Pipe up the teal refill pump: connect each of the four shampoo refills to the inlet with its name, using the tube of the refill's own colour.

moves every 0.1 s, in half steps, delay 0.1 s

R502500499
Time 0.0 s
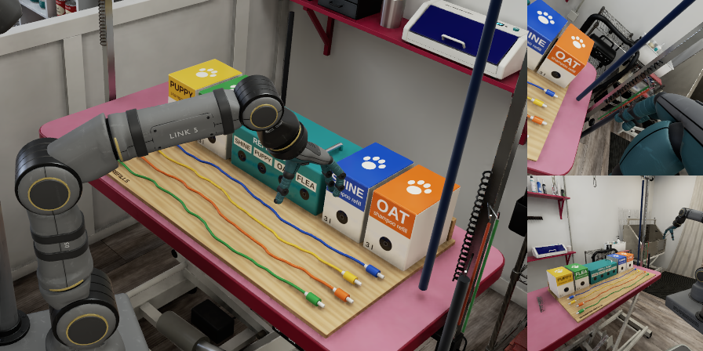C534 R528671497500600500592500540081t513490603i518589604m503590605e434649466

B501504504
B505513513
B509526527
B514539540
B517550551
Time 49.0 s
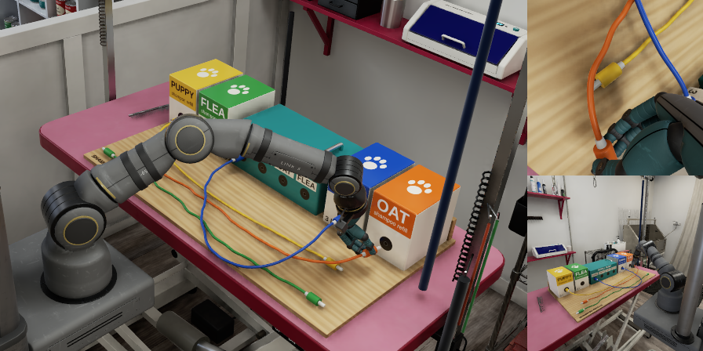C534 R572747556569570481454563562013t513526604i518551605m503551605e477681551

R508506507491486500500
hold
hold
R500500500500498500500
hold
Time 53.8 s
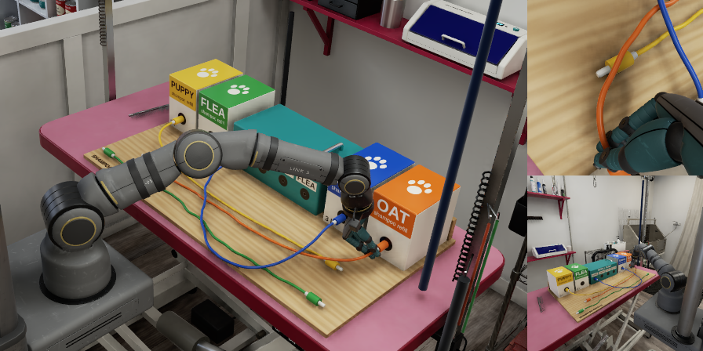C534 R576749559571568483448567552001t514533606i518544606m504548605e481688550

Rt501517493i499488495m500493498
hold
hold
hold
R508498512t500516494i497491496
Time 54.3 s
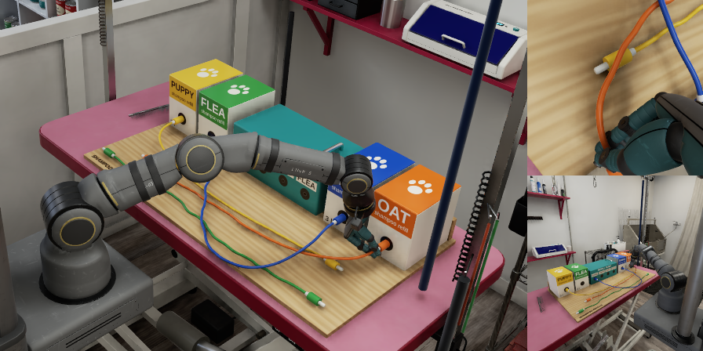C534 R576749559571569483447567552000t514534605i520541605m505547605e482690550

R504498509t499508497i498498499m499499500
R503498505t499494499i499511501m499509500
R500498504t499484499i500520501m499514500
R493490508t498482500i499521500
R481484507i500513499m499513500e481474516
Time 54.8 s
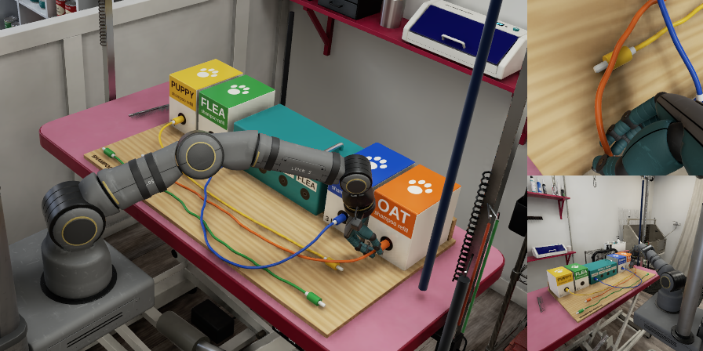C534 R576749560572568484448567552018t513525604i518555606m504556605e481689550

R459472516505506502500i500505499m500505500e465452524
R438466529511514504500t500498500
R417468548516524505500
R405476561521530507500m500499500
R400482568525536510500
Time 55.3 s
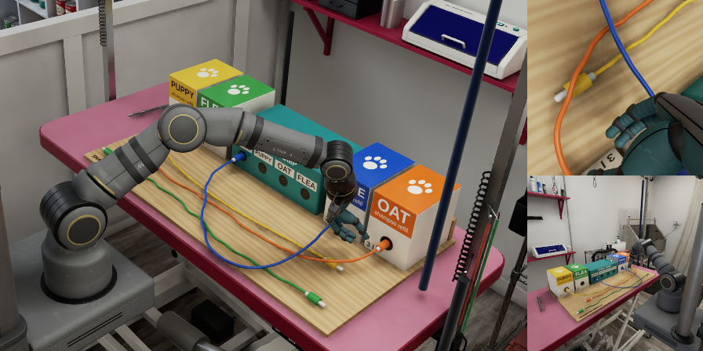C534 R564743566569570482452563562035t512515605i518563605m504563605e472677555

R401484570527538509500
R401486570527538509500
R401486570527538509500e424450500
R400484568528538511500e426454495
R400486568528536511500
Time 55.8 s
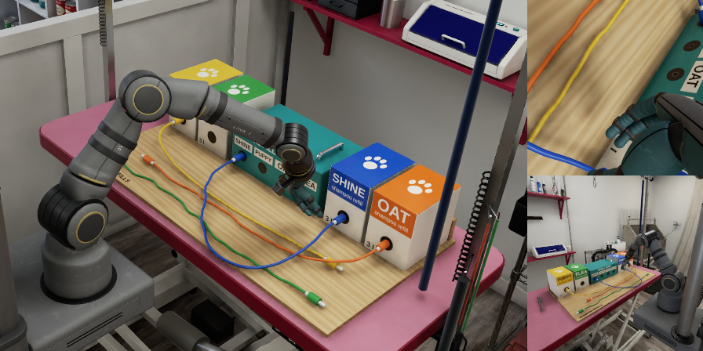C534 R541740581558579479471544585035t512515605i518563605m504563605e455662556

R402486567527536509500
R403490569527536509500
R403490569527538509500
R403492569526538512500
R405494565526536516500
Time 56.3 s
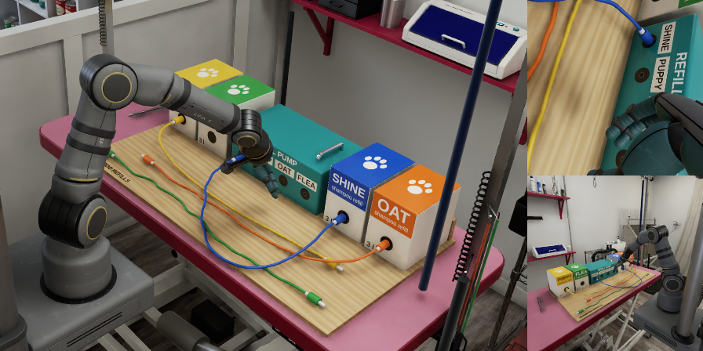C534 R518737597547586481495524597035t512515605i518563605m504563605e439654551

R409496563524534521500
R414498561523532524500
R416498560522530527500
R415500558522530527500
R415500558523532529500
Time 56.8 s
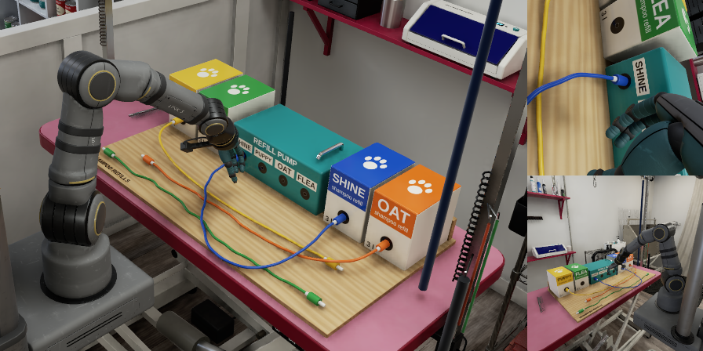C534 R497737611527595488518507598035t512515605i518563605m504563605e432651546

R413502559523532529500
R416504560523532529500
R415506558522530527500
R415506558522530527500e476502510
R414506556523530529500
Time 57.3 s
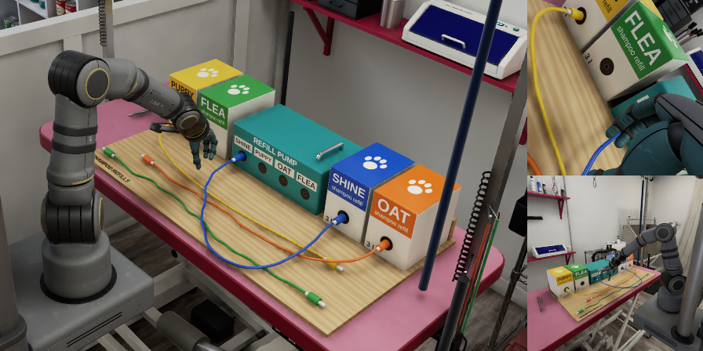C534 R477738625505600501541497591035t512515605i518563605m504563605e428650546

R415506558523532529500
R415506558523532529500
R417510557522530527500
R427518550521528525500
R440530541519528524500
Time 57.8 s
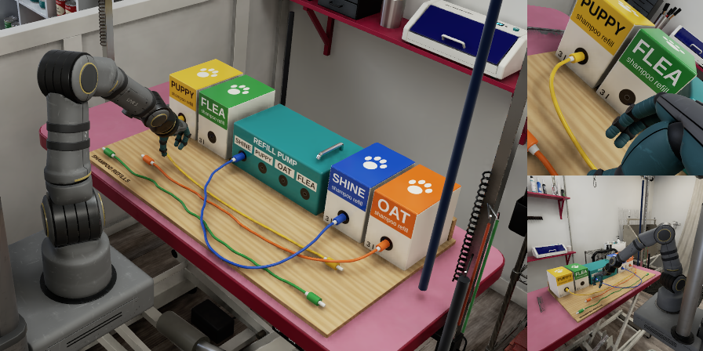C534 R457740638486597520562493578035t512515605i518563605m504563605e422651549

R461536529515522521500
R478536518513518516500
R493522508509510509500
hold
hold
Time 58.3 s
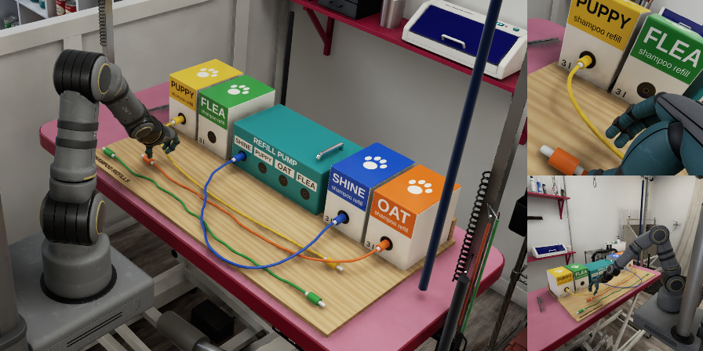C534 R449747644478592532574495567035t512515605i518563605m504563605e427653554

hold
R488510508t500502500i500499500m500499500
R479522517500498500500m500499500
R471536523t501509499i500495500m500498500
R475540521501498502500t500505500i500496500m500496500
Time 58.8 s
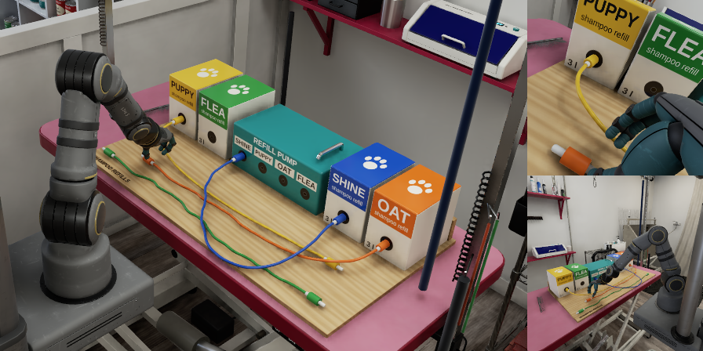C534 R447750646478592532574494568032t513517605i518562605m504562605e427654556

R483538515501498502500t500504500i500495500m500496500
R491532509t500503500i500496500m500496500
R496520504t500504500i500496500m500496500
Ri500495500m500496500
Rt500503500i500495500m500496501
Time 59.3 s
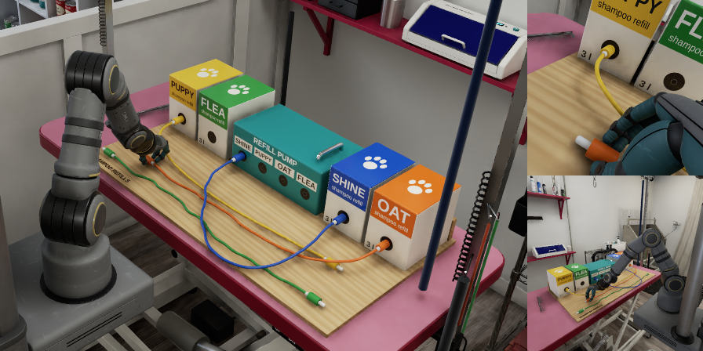C534 R444756649477592532573494568019t513524604i518555605m504556605e429657562

Rt500504500i500495500
Rt500499500i499500500m500495500
R497504499i500501500m500495500
R497502499m500494500
R497498499
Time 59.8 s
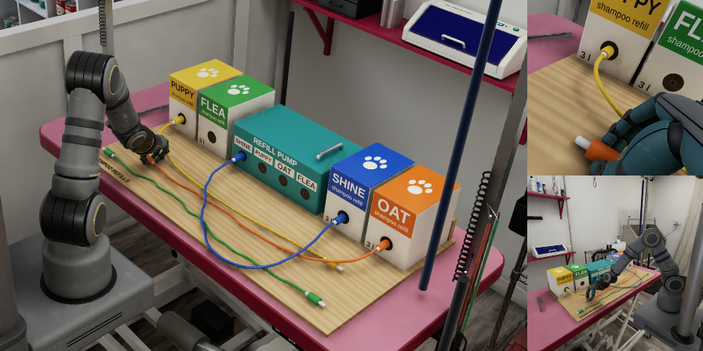C534 R444756649477592533573494568017t513524605i518553606m504554606e429657562

R495488498499502503500m500493499
R501474497500506504500m500493499
R513462491504514512500t500506499i500496499m500498499
R530460483504524518500t501515496i499491497m500498498
R547468472505532524500t502521493i499488496m500495497
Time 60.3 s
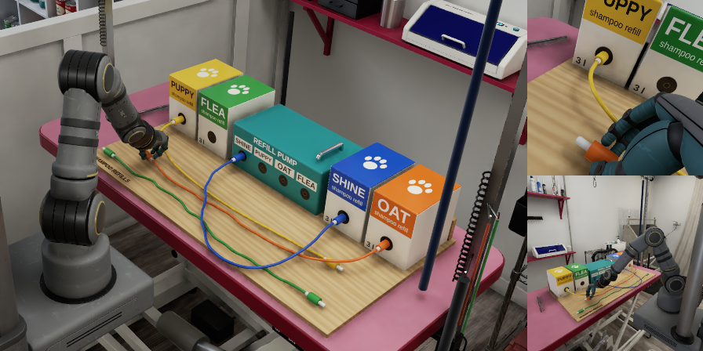C534 R444752648475590534577497564014t513524605i518551605m504550606e427656560

R559476466506534526500
R568482462506536526500t501518494i500488496m500492497
R571486458506536526500t501517494
R569486459506536526500
R569486459507536523500i499489496
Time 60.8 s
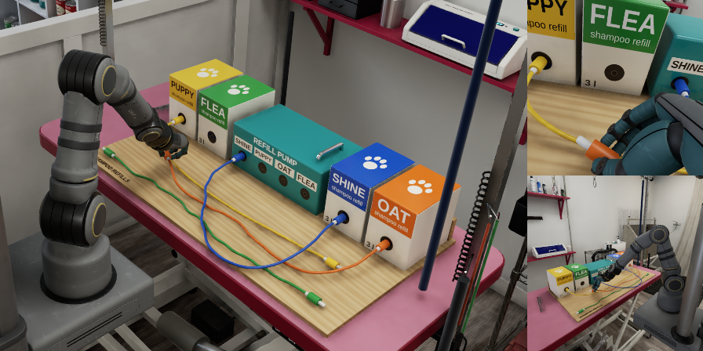C534 R457746641469583546590511542011t513526604i518550605m503550606e430653553

R569488459507534523500
R569488459507534523500
R568492457506534526500
R568492457506536526500
R571494458502536521500
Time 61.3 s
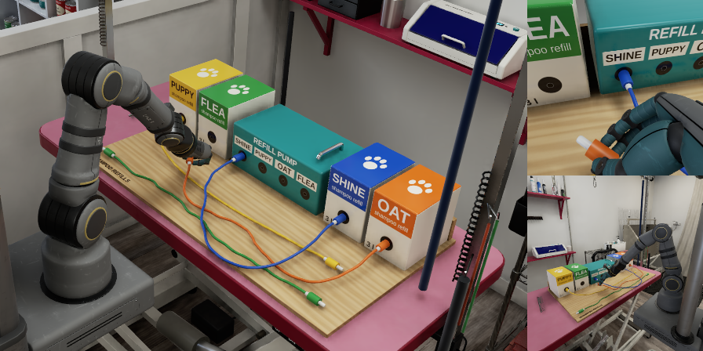C534 R473743632468574559595527517011t514526604i518550605m503550606e433651547

R572494457499538516500
R574496456492538511500
R578496454487540506500
R581496453481540503500
R584496453480542501500t499518494
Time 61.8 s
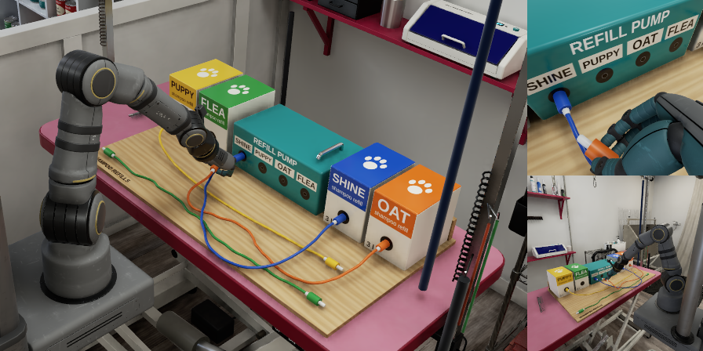C534 R489742623478573564592538488011t514526604i518550605m503550606e430652549

R583498452480542501500
R584500453483542502500
R581502455483540502500
R580506462481540503500
R572512478481540503500
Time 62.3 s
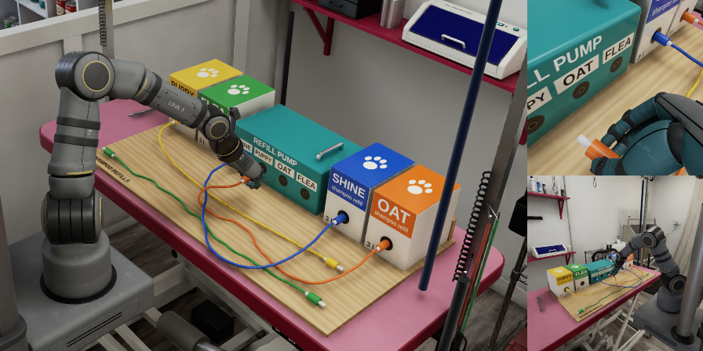C534 R508742612496582557582535455011t514526604i518550605m503549606e427656561

R564520495483536502500
R547524510487528502500
R531522513491520500500
R514514511t498518494
hold
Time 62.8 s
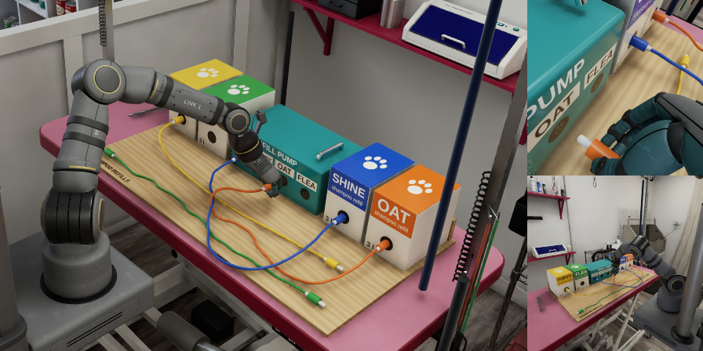C534 R519747612507588547568530434011t514526604i518550605m503550606e429668576

R503500501
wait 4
R501500497
hold
hold
hold
R505500502502496499500
R510500506504490496500
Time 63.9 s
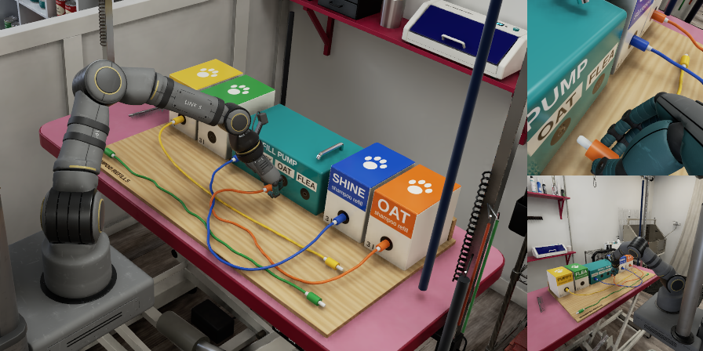C534 R520747612508588547568530433011t513526605i518550605m503550606e429670578

R514500511506486495500
R515500513508484494500
R516500514
R516500514
R516500514
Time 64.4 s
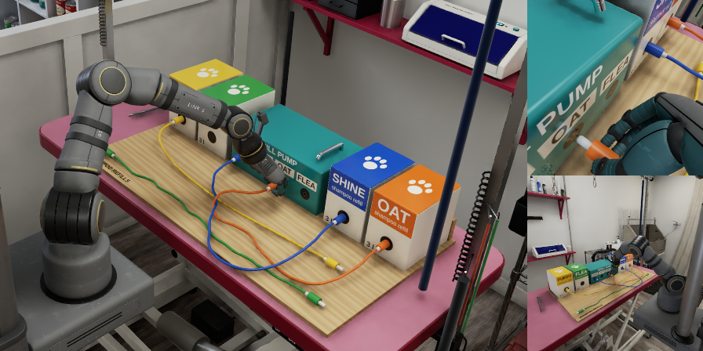C534 R522747615507585551575530441011t513526605i518550605m503550606e432668576

R515500513
R512500510
hold
hold
hold
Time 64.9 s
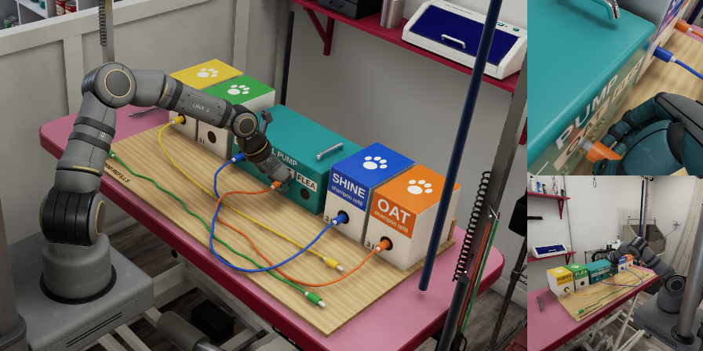C534 R525747617506585552575530441011t511526604i518550605m503550606e434670577

R504500504t500514495i499492497m501494497
R507500505t500505499i500497499m500498499
Rt500499500i500501500m500501500
R504500503m500502500
R488504490498506501500t501499500i500502500m500502500
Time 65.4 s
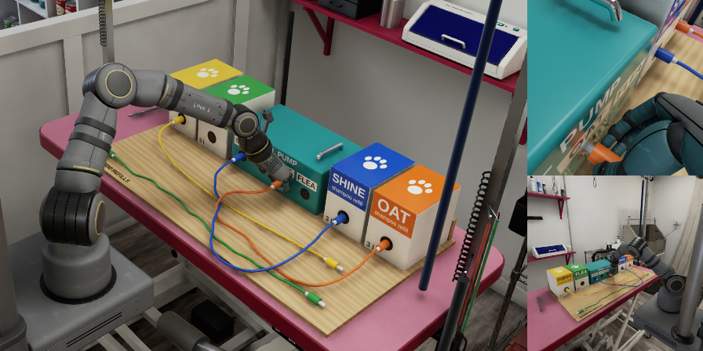C534 R525747618507585552575530441015t510524605i518550605m503551606e435671578

R472506476496512502500t501499500i500503500m500503500
R462506470496516502500t501496500i500506500m500506500
R464504469497516504500
R479504479499512503500t501498499
R490502489t501506499i500498500m501495499
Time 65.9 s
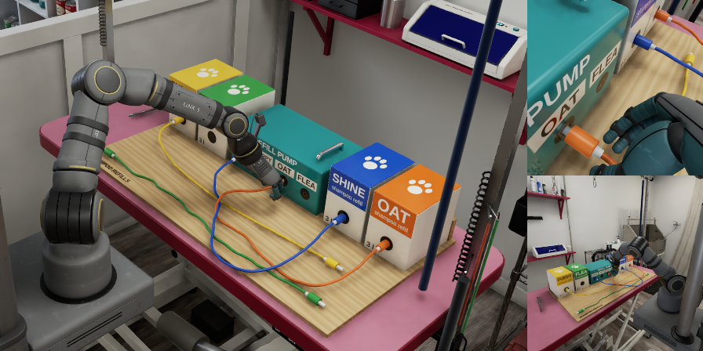C534 R519748613510586549569530434025t512520605i518556605m503557606e429669577

R502500499t501507500i500496500
R504500503t501505500m501494499
Rt500504500i500496500m500495500
R504500503t500504500i500496500m500496500
R507500505i500496500m500496500
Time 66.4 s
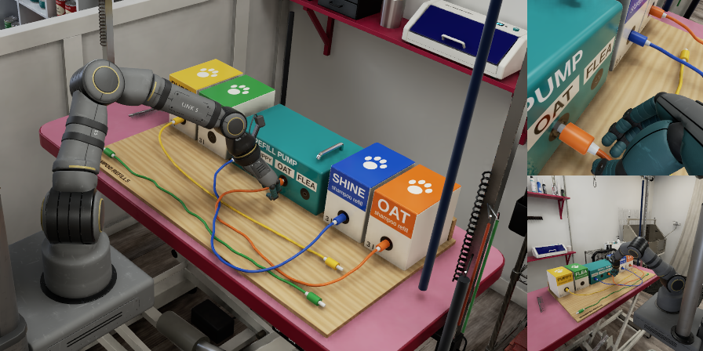C534 R519749612511586549567530433012t513527604i518552605m504550605e428669578

R512500510t500504500i500496500m500495500
R515500513t500505500i500496500
R519500515t501505500i500496500m500495500
R520500517500500500500t501500500i500495500m500495500
R521500519i500499499m500495500
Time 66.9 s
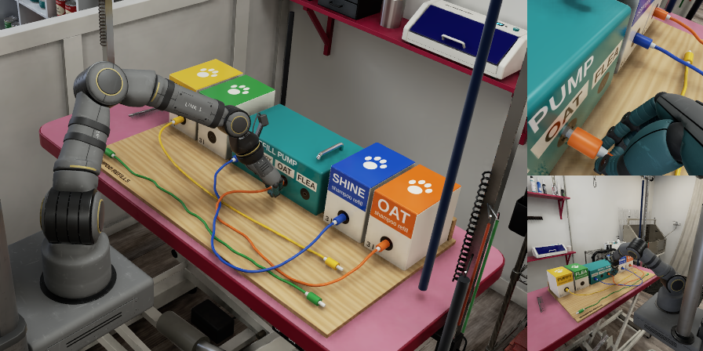C534 R521749614510587549567530432004t511529605i517548606m504543605e430671579

R514500515t502505499i500496499m500500499
Rt505512498i500493498m500499499
Rt507517496i500490497m500498498
Rt507518494i499487495m500496497
Rt507518494
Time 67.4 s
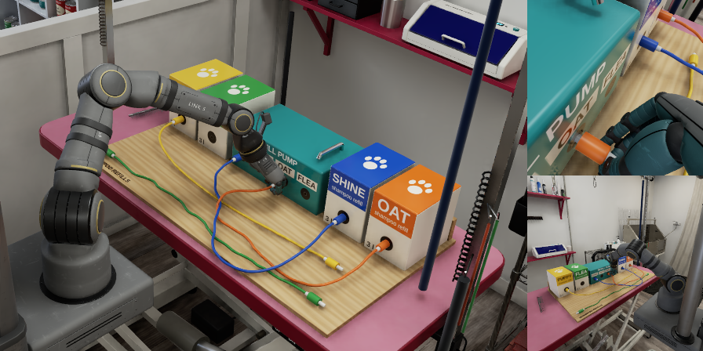C534 R523749616510587549567530432003t506530605i518549607m503542605e432673580

Rm501495498
R508500507
R512500510
hold
hold
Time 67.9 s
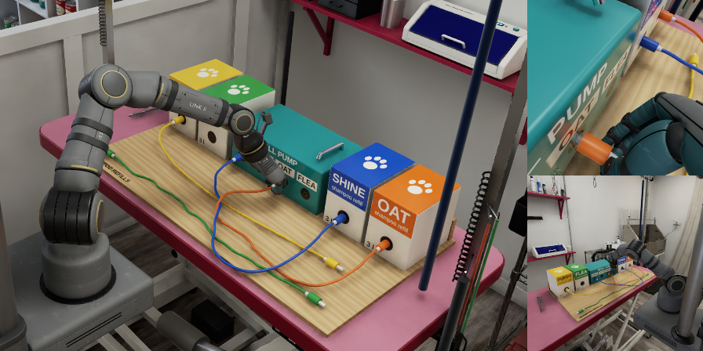C534 R523749616510587548567530432002t505530604i517549606m504542605e432673580

hold
R506498508t509515496i500489496m500497498
R503498505t508505498i500497498m500504499
R502498504t508495500i500505499m500511501
R500500500t507491501i500508499m500514501
R495500494t507490501i500508499m500512500
R487500488t508491501i500505500m500506499
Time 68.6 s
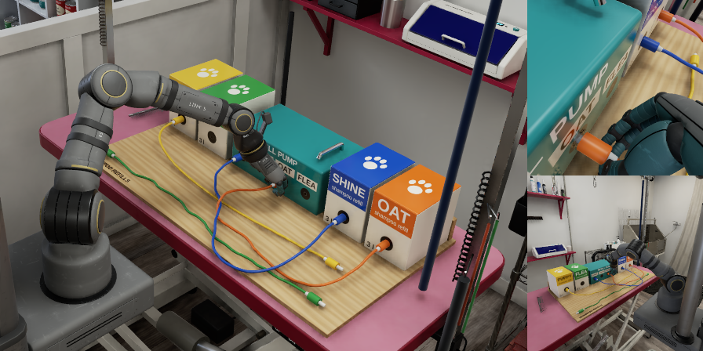C534 R523749616510587549567530432013t507527604i518553605m504551606e432673580

R481498480t506495500i500501500
R480498479t501500500
R486500485t498502500
hold
hold
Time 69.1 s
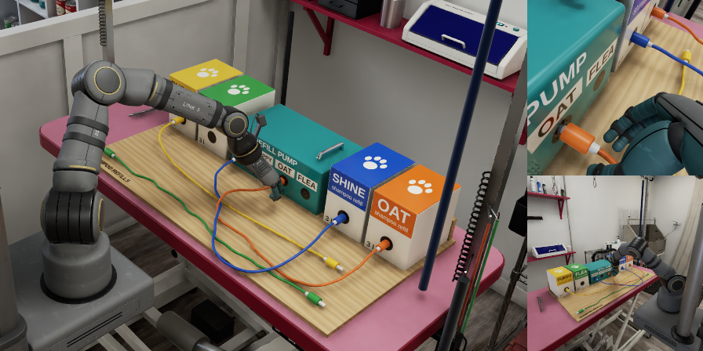C534 R519749613511586549567530433025t514520605i518557605m504557605e429670578

Rt500503500i500498500m500498500
Rt500506500i500496500m500496500
Ri500496500m500496500
Rt500505500i500496500m500495500
Rt500505500i500496500m500495500
Rt500505500i500495500m500495500
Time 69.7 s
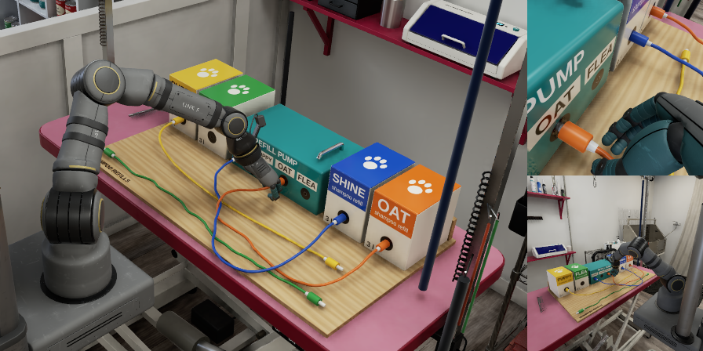C534 R519749613511587549567530433014t513527605i518553605m504553605e429670578

Rt500505500i500495500m500495500
Rt500506499i500495500m500495500
Rt500507499i500495500m500495500
Ri500495500m500495500
Rt500503500i500494499m500495500
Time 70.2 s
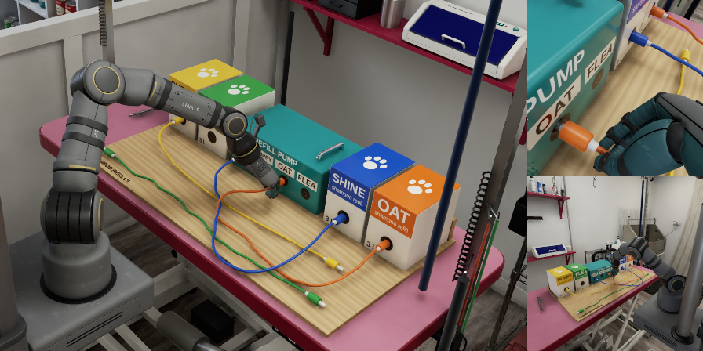C534 R519749613511587549567530433002t512531605i518547606m504545605e428670578

Rt500502499i500492498m500495500
Rt501507498i499495498m500499499
Rt501513496i499492497m500497498
Rt502518494i499490496m500496497
Rt502521493i499489495
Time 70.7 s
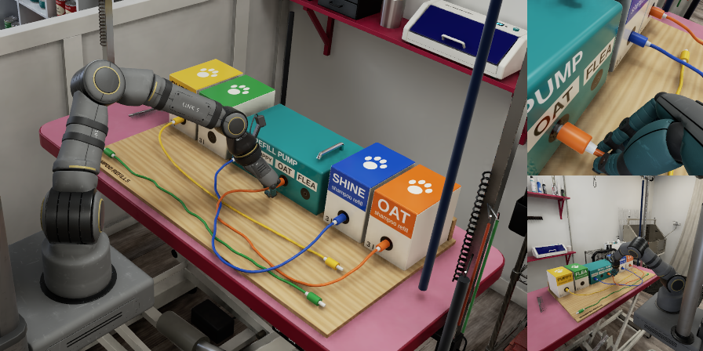C534 R519749612511587549567530432000t512530606i518543606m504541605e429670578

Rt502520493i498490496
Rm501495498
Rt502520493i498489496
hold
hold
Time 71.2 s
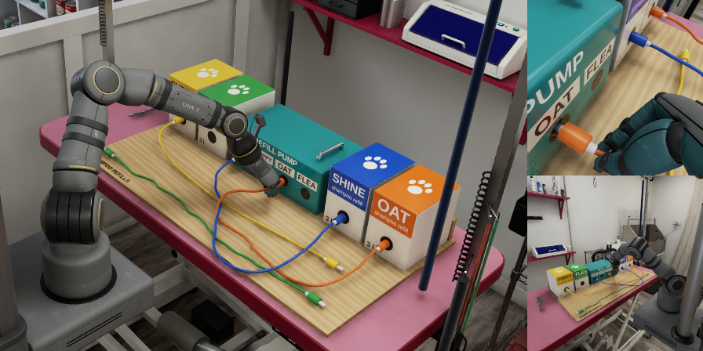C534 R519749613511587549567530432000t512530606i518543606m504541606e429670578

hold
R507500505
R513500512
R518500518
R521498523
R523500524
R521500525
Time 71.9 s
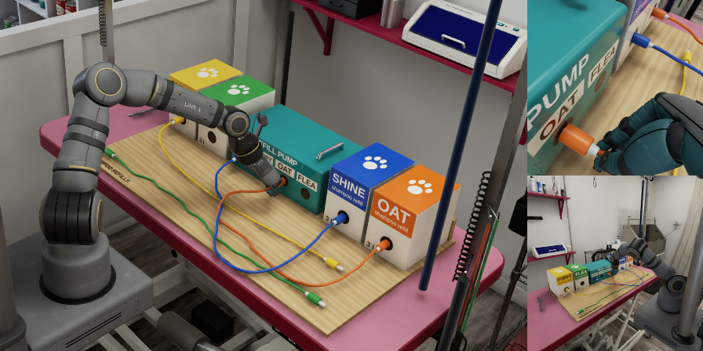C534 R521749614510587548567530432000t512530606i519543606m504541606e430671579

hold
R514498520
Rt506518494
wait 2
R510500515t506515495i498492496m499497497
R505500511t505502499i500503500m499507500
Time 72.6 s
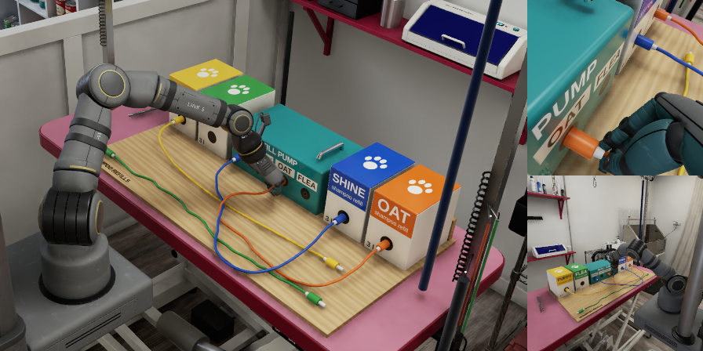C534 R522749614510587548567530432000t508533605i519543606m504542606e431673580

R501500506t505488500i501515500m499516500
R501498502t506482500i500517500m500519501
R500490496t505483500i500520500m500514500
R494480487500498500500t501491500i499513499
R479466488499492498500t500497500i499504499
